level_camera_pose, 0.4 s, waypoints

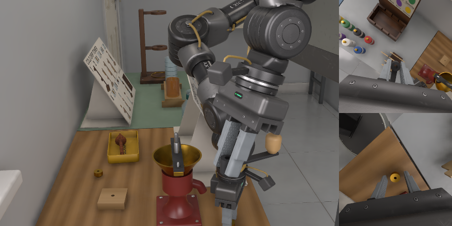R 127 597 778, 0 100 0, -36 0 -93, 46. L 81 302 531, -32 94 -15, -42 0 91, 23. Base. Camera 618, -1 38 93, 100 3 0
R532649444500600500464500407046 L520575383468594485458500591023 B500500500

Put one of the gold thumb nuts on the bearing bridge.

R532650445500600500464500407003 L520575383468594485458500591000
